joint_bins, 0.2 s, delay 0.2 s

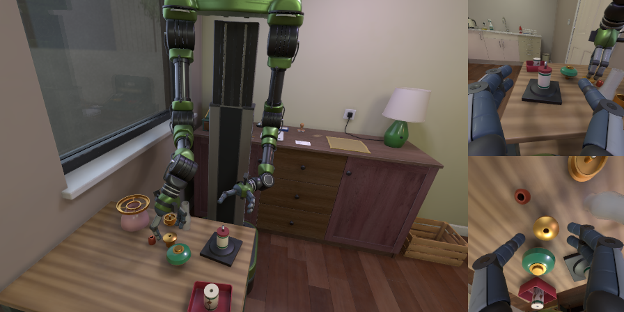R joints -19 12 74 -34 -63 -119, 570 -107 834, 0 0 -100, -85 53 0, 67, tips 0 -42 146, 12 41 146, -12 41 146. L joints -1 -22 74 118 -59 -46, 426 107 876, 98 -18 0, -18 -98 0, 105, tips 0 62 146, 12 -61 147, -12 -61 147. Torso joints 736. Base. Camera 1175 179 1420, -91 -11 -41, -14 99 6

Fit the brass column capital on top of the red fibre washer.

128 130 119 126 134 133 104 128 131 128 128 126 128 128 126 128 128 128 128 128 128 128 213 128 128 128 128 128 128 128 128 128 128 128 128 128
